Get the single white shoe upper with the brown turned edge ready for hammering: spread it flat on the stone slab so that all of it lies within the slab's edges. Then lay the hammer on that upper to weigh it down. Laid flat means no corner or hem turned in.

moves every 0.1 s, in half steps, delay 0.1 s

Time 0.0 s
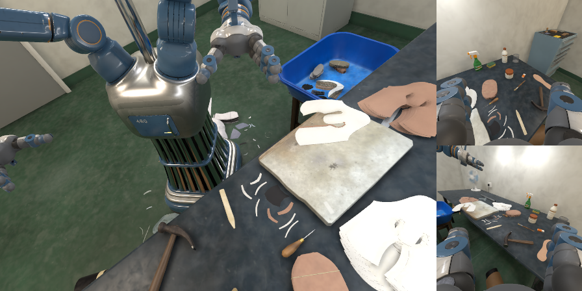C551 R353595331595517473474493404115t500428616i515570617m485570617e311534402 L492571348494532405401490503115t500572616i515429617m485429617e479504457

hold
L508504502502498501500
L518510504504494500500
L537522507506486501500
L557536510511480501500
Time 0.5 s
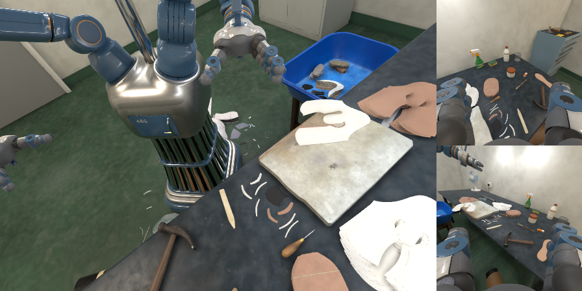C551 R353595331595517473474493404115t500428616i515570617m485570617e311534402 L494572349496533406400490501115t500572616i515429617m485429617e479504457

L573546514515474501500
L583552516517470502500
L587554518517468502500
L588554516518468500500
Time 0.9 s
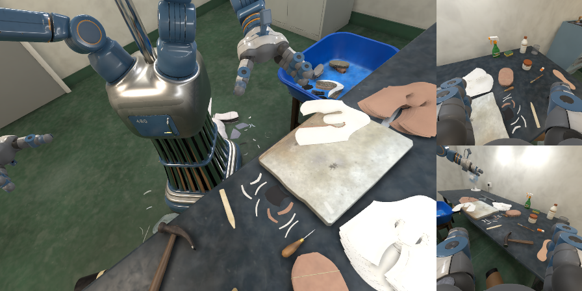C551 R353595331595517473474493404115t500428616i515570617m485570617e311534402 L511583352515544411403490478115t500572616i515429617m485429617e479503449

L588554516518468500500
L590554517518468500500
L586554520518468500500
L582552523519468503500
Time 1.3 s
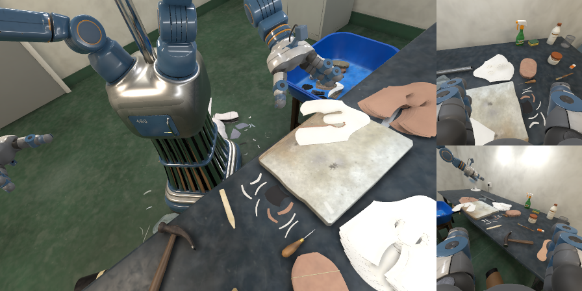C551 R353595331595517473474493404115t500428616i515570617m485570617e311534402 L530595355535555424411494455115t500572616i515429617m485429617e481503434

L574548530519468503500
L564544538518470500500
L552542552518470504500
L543540566517472511500
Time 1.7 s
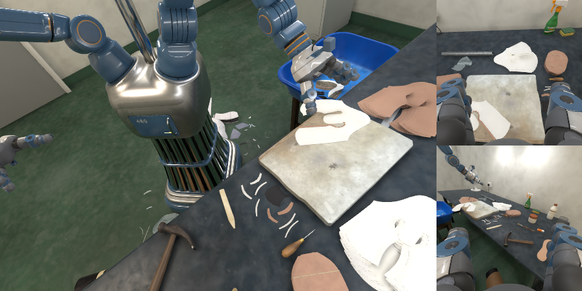C551 R353595331595517473474493404115t500428616i515570617m485570617e311534402 L545605362549565442424500435115t500572616i515429617m485429617e484506422

L532534580518474513500
L519530592519474516500
L507526599516476517500
L498524604516476517500
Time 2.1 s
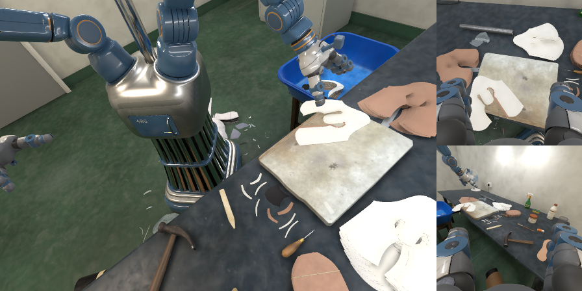C551 R353595331595517473474493404115t500428616i515570617m485570617e311534402 L551613380551577462438502422115t500572616i515429617m485429617e486507421

L495520600516478517500
L495518591514480516500
L498514572510484512500
L499510548507490508500
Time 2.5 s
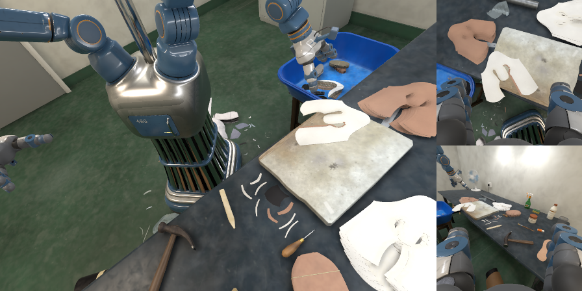C551 R353595331595517473474493404115t500428616i515570617m485570617e311534402 L550617401546586478451505413115t500572616i515429617m485429617e486505426

L499504524504496504500
L500500509
hold
hold
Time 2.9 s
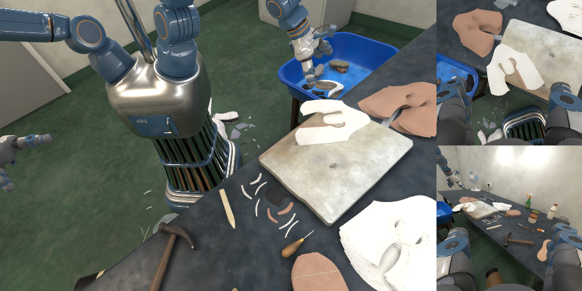C551 R353595331595517473474493404115t500428616i515570617m485570617e311534402 L550618406545588482453506412115t500572616i515429617m485429617e486505428

L503502499
L505510498
L511524496
L520548492
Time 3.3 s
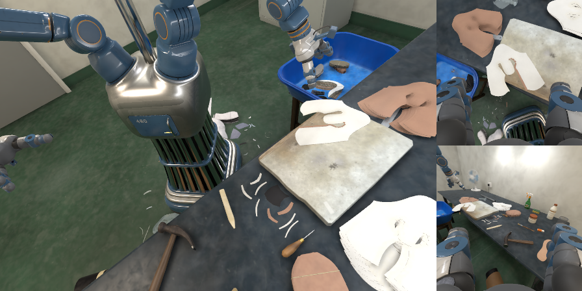C551 R353595331595517473474493404115t500428616i515570617m485570617e311534402 L551620406545588482453506412115t500572616i515429617m485429617e487506427

L528568489
L535582488500498500500e559566420
L537590487e560578418
L537592485e557586430
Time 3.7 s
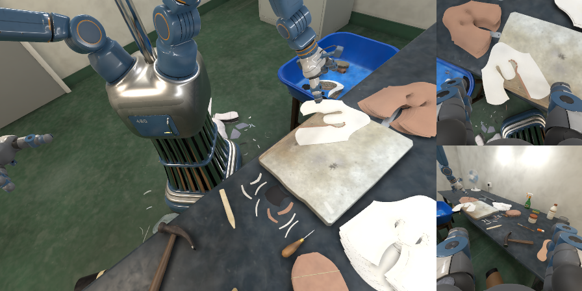C551 R353595331595517473474493404115t500428616i515570617m485570617e311534402 L557635403544588482454506411115t500572616i515429617m485429617e497516414

L538592485e552590443
L537592487e548592452
L536590486e543592463
L529578490e532580471
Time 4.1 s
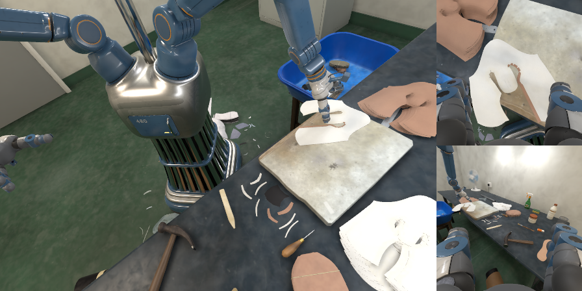C551 R353595331595517473474493404115t500428616i515570617m485570617e311534402 L565656400544588482454506411115t500572616i515429617m485429617e509535401

L519564494e521564479
L509546495e514548485
L503530499e506532487
L502514501
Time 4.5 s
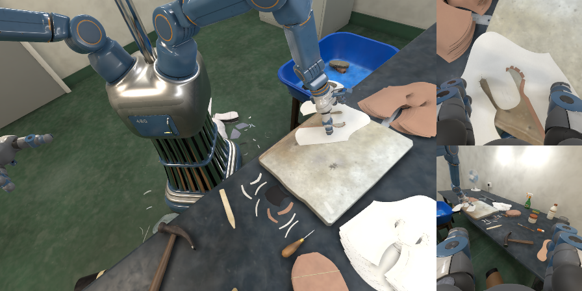C551 R353595331595517473474493404115t500428616i515570617m485570617e311534402 L569668399545588482454506411115t500572616i515429617m485429617e515550396

hold
hold
hold
L498502499
L500508500
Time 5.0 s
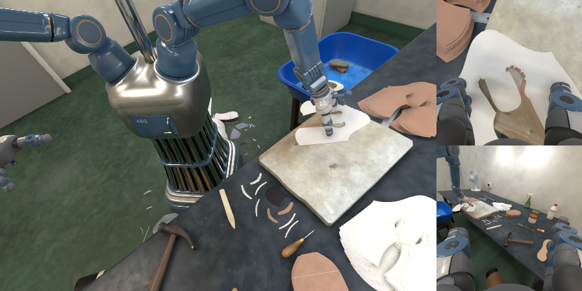C551 R353595331595517473474493404115t500428616i515570617m485570617e311534402 L569670399545588482454506411115t500572616i515429617m485429617e515552395

L500510500
L500510500
L500510500
L499514502
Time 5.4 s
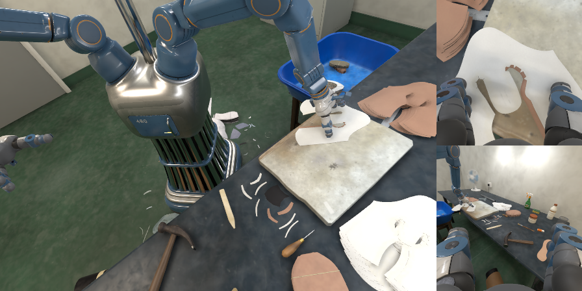C551 R353595331595517473474493404115t500428616i515570617m485570617e311534402 L569672399545588482454505411115t500572615i515429617m485429617e515554395

L500500500500500500500
hold
hold
hold
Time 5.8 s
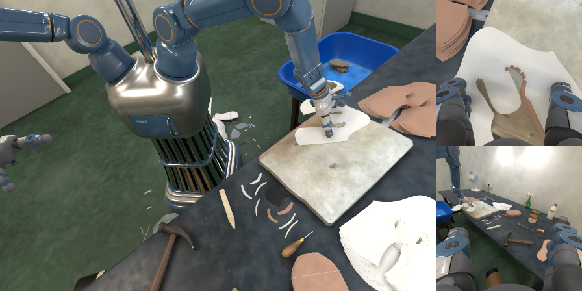C551 R353596331595517473474493404115t500428616i515570617m485570617e311534402 L569672398545587481454505411115t500573615i515429617m485429617e516554395

hold
hold
L499504502m499501501
L500506500t500499501
L502506492502500501500m499502501
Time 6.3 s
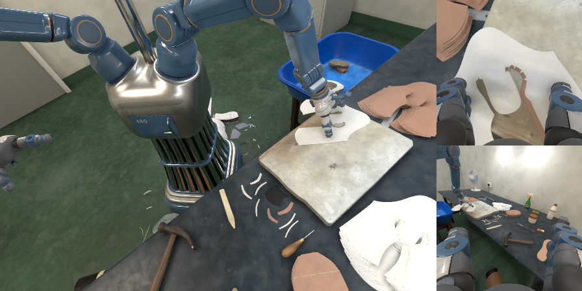C551 R353595331595517473474493404115t500428616i515570617m485570617e311534402 L569672399545587481454505411115t500573615i515429617m485428617e516554395

L503506481
L507506463t500498501
L510506449
L510506438
